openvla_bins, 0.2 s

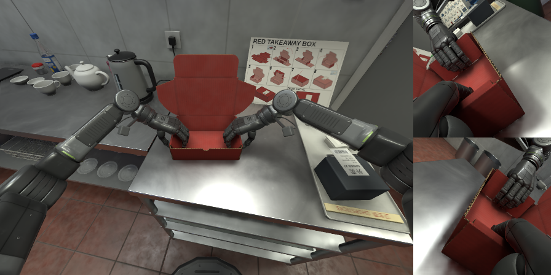R 116 29 597, -14 68 72, -99 -10 -10, 42, tips 15 20 124, 21 77 125, 4 77 125, -13 75 122, -28 76 109. L -118 26 599, 15 68 72, -99 8 13, 42, tips 15 -20 125, 21 -78 124, 4 -75 126, -12 -78 121, -28 -75 109. Base. Head 0 38. Camera 1275, 0 -68 -73

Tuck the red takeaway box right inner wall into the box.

128 128 128 128 128 128 111 128 128 128 128 125 128 128 127 128 128 129 128 128 128 128 128 128 128 128 128 128 110 128 128 128 128 132 129 128 127 128 128 131 128 128 128 128 128 128 128 128 128
